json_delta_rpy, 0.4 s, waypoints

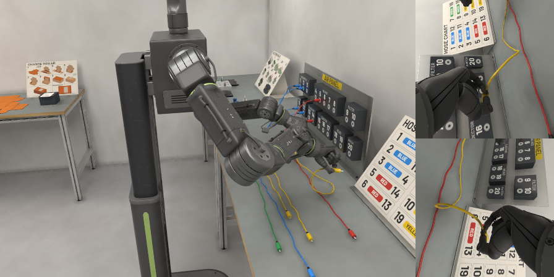R 529 -193 124, 55 -41 -73, 64 77 4, 3, tips 14 27 90, 17 48 92, 6 38 53, -8 36 47, -18 35 43. L 527 111 121, 53 42 -74, -64 76 -3, 3, tips 14 -27 90, 16 -48 92, 6 -38 53, -8 -36 47, -19 -35 43. Base. Camera 35 -1188 687, 7 92 -38, 99 -10 -5

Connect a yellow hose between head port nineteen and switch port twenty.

{"right": {"position": {"x": -11.8, "y": 87.5, "z": 13.1}, "rotation": {"roll": 2.4, "pitch": 1.9, "yaw": 27.6}, "grip": 0.00, "thumb": {"thumb_x": 1.2, "thumb_y": 7.7, "thumb_z": -3.1}, "index": {"index_x": 0.7, "index_y": -7.9, "index_z": -4.3}, "middle": {"middle_x": 0.0, "middle_y": 0.0, "middle_z": -0.3}, "ring": {"ring_x": -0.1, "ring_y": 0.1, "ring_z": -0.3}, "little": {"little_x": 0.3, "little_y": 0.0, "little_z": 0.0}}, "left": {"position": {"x": -13.7, "y": -46.5, "z": 10.0}, "rotation": {"roll": -2.6, "pitch": 1.6, "yaw": -28.7}, "grip": 0.00, "thumb": {"thumb_x": 1.1, "thumb_y": -7.6, "thumb_z": -3.2}, "index": {"index_x": 1.2, "index_y": 7.6, "index_z": -4.9}, "middle": {"middle_x": -0.5, "middle_y": 0.0, "middle_z": 0.2}, "ring": {"ring_x": -0.3, "ring_y": 0.4, "ring_z": 0.4}, "little": {"little_x": 0.2, "little_y": 0.0, "little_z": -0.1}}, "base": {"forward": 0.0, "left": 0.1, "turn_left": 0.0}}
